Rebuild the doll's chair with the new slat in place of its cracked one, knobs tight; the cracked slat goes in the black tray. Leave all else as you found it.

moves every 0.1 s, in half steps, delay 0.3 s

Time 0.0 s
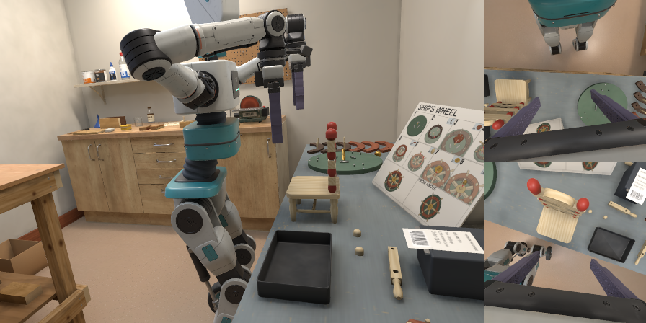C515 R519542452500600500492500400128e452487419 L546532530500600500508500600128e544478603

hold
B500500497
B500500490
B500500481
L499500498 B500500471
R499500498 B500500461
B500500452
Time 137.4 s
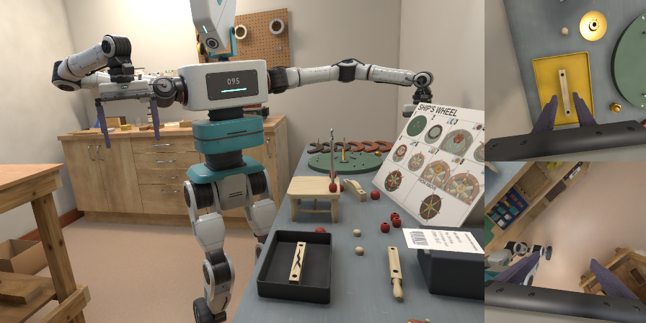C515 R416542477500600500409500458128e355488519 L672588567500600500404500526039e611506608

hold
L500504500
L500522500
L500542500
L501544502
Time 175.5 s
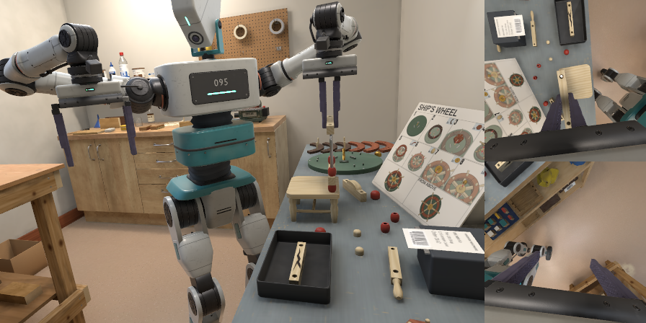C515 R414542430500600500413500451128e350488467 L555539458500600500403500524017e585477526

L501500502483502497500
L500502500
L499512498
L500520500
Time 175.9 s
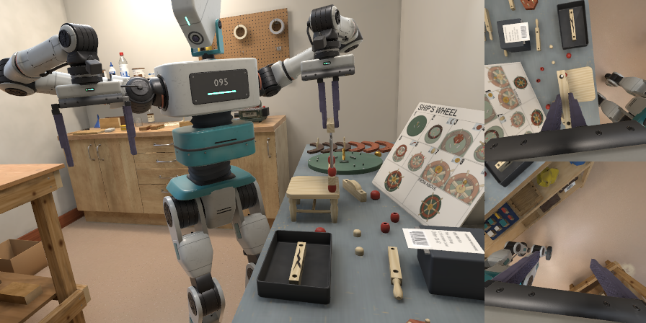C515 R414542431500600500413500451128e350488467 L555539458502599490403505525017e588477531

L499514503
L497506504
hold
hold
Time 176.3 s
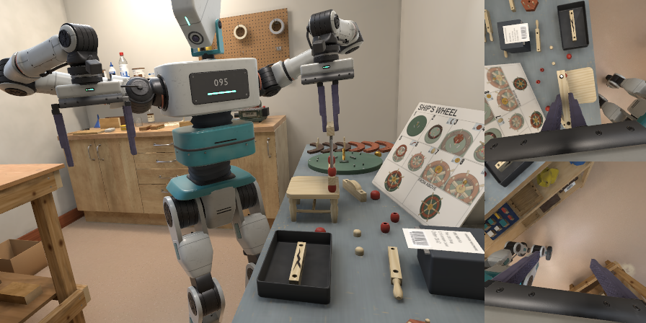C515 R414542430500600500413500451128e350488467 L555542458502599489403505525017e589479532

hold
L499514503
L499528503504500503500
L500546500507500505500
L499560498510500506500e499520480
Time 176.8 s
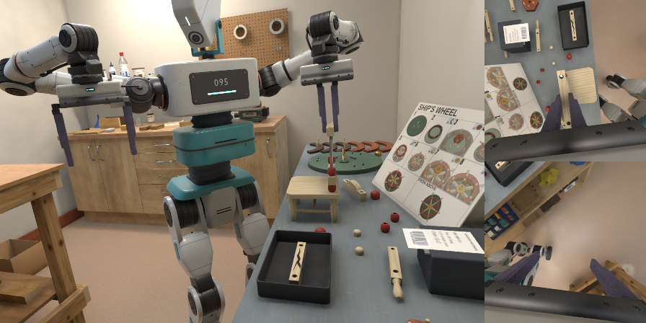C515 R414542430500600500413500451128e350488467 L555542458502599488403505525017e589479532

L499564498509500504500
L500558500503500501500
L500542500
L500526500500500500522
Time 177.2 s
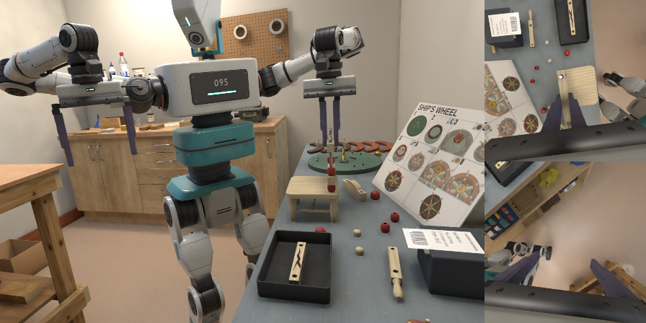C515 R414542431500600500413500451128e350488467 L555554458499600494403500525017e589482530

L500512500500500500500
hold
hold
hold
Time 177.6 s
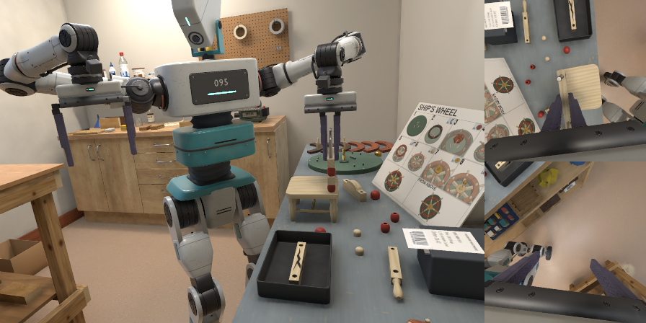C515 R414542431500600500413500451128e350488467 L555562458499600495403500525017e590486528

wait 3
L500466500
L502432499
L500406500
L502396499e485456505
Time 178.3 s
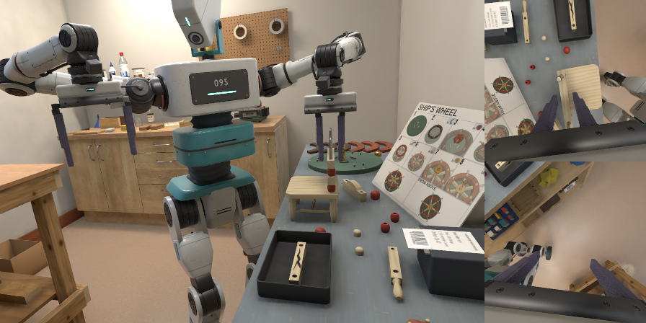C515 R414542431500600500413500451128e350488467 L555562458499600495403500525039e590486528

L513412494e485462501
L526444485
L551492472
L572532460502500499500
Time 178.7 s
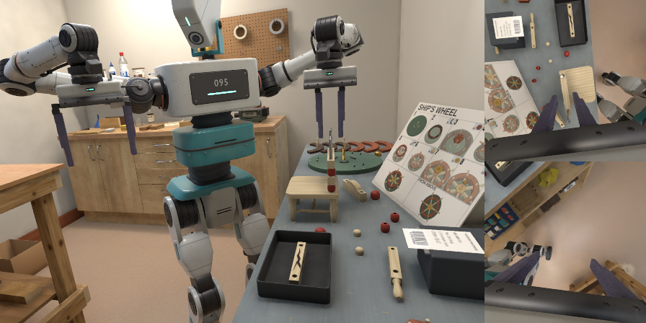C515 R414542431500600500413500451128e350488467 L555543458498600494403500525039e588479530

L579562456504500498500
L574580456504500498500
L570594461504500498500
L565600465
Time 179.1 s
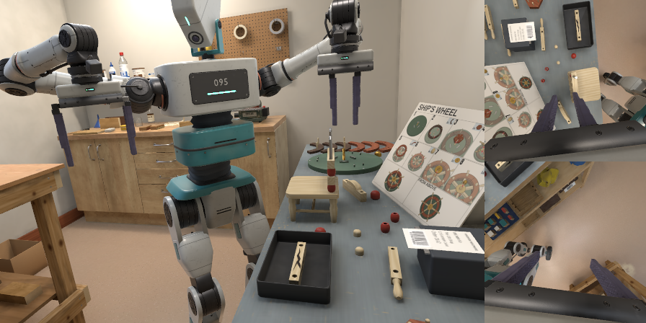C515 R414542431500600500413500451128e350488467 L565539452498600495403500525039e587479527

L557606467501500497500
L548610471501500497500
L537612479501500497500
L526606485e489546474
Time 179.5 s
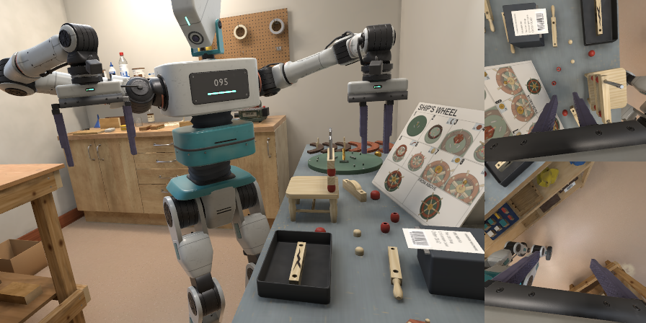C515 R414542430500600500413500451128e350488467 L580558443499600499403499525039e586490519

L515582490499500498500e491536482
L506554495
L502528499
hold
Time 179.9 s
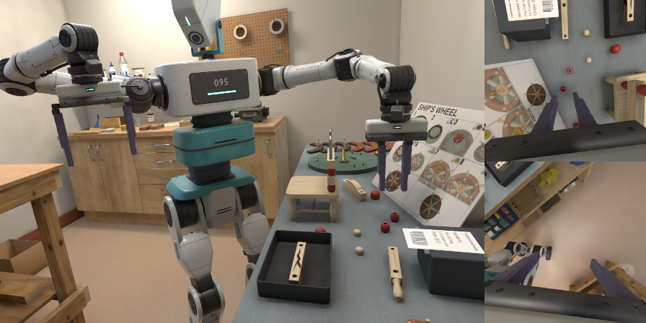C515 R414542430500600500413500451128e350488467 L589582439499600500403499525039e584501512

hold
hold
L500524500
L500548500
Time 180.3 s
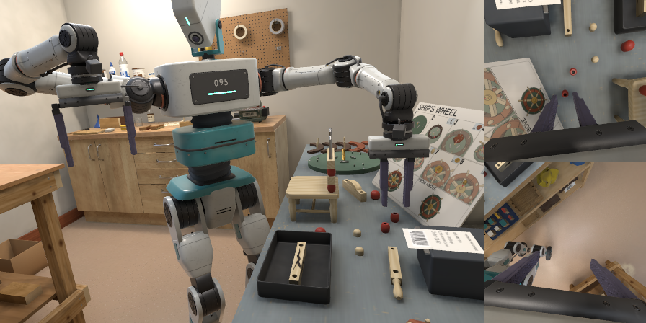C515 R414542431500600500413500451128e350488467 L590589438500600500403500525039e583505511

L500552500
L500538500
L498520501
hold
